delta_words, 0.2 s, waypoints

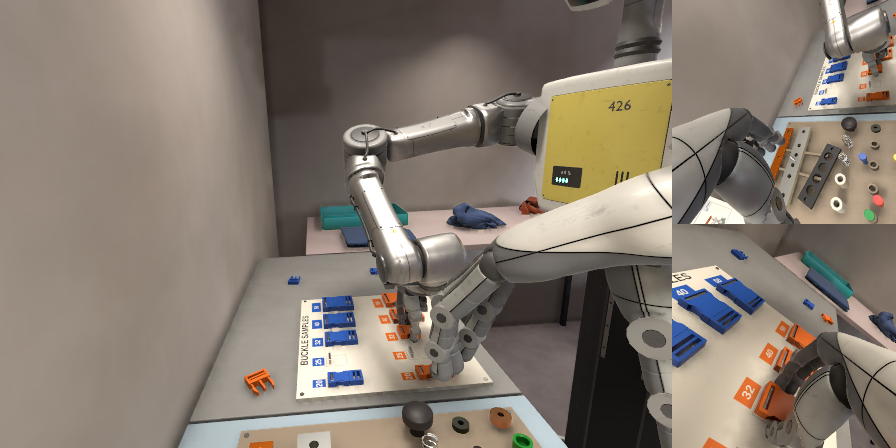R 143 399 677, -1 100 4, -6 -4 100, 38, tips 14 23 134, 26 77 135, 7 77 135, -11 46 60. L 134 159 194, 0 100 0, 74 0 -67, 104, tips 9 10 133, 25 -112 135, 6 -113 135, -11 -113 131. Base. Camera 1224, -1 23 97, 100 4 0

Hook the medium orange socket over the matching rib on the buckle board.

R up 1 tipaway 0 open 4t499497500i500503500m500503500r500500500 L right 0 B500500500
